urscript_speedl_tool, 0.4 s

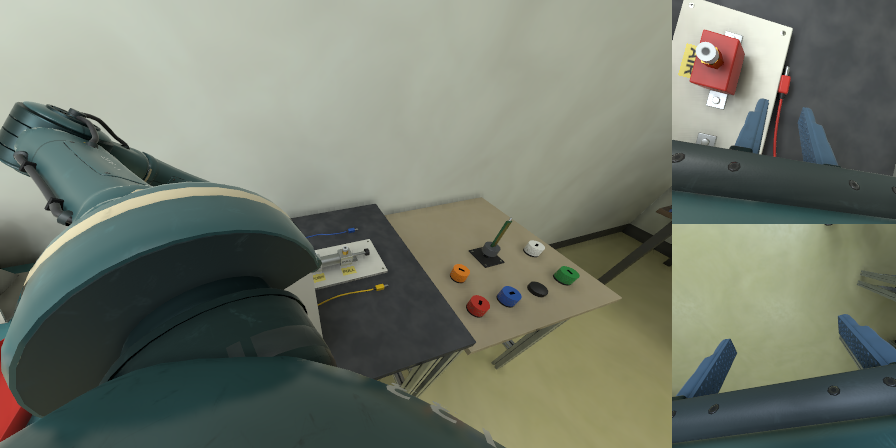R 494 228 -363, 0 100 0, -57 0 82, 110. L -392 511 451, -48 86 -17, -32 1 95, 33. Base. Head 55 41. Camera 586, 0 65 76, 100 0 0

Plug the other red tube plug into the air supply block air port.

speedl(in_tool([0.000, 0.000, 0.000, 0.00, 0.00, 0.00]), a=5) # right
rq_move(0) # right
speedl(in_tool([0.036, 0.012, 0.098, 0.00, 0.00, 0.00]), a=5) # left
rq_move(177) # left
set_base([0.000, 0.000, 0.000])
set_head([0.00, 0.00])
